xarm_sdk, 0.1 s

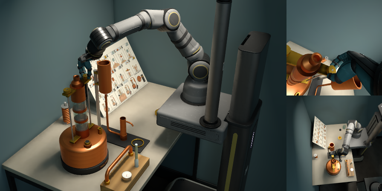R 411 346 1128, -1 2 -100, 92 -39 -1, 20, tips 11 24 104, 19 56 105, 4 57 105. Base. Camera -402 1390 1841, 40 -75 -53, -88 -47 0
arm.set_servo_cartesian([410.9, 346.4, 1128.2, -179.2, -0.8, 67.3])
arm.set_gripper_position(209)
arm.move_thumb(11.3, 23.7, 103.9)
arm.move_index(19.2, 55.8, 105.2)
arm.move_middle(3.9, 56.6, 105.1)
base.move(0.0, 0.0, 0.0)

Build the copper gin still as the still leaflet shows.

arm.set_servo_cartesian([409.2, 345.5, 1127.3, -179.6, -0.4, 47.8])
arm.set_gripper_position(48)
arm.move_thumb(15.3, 45.6, 95.9)
arm.move_index(17.4, 39.8, 99.8)
arm.move_middle(3.8, 46.7, 101.1)
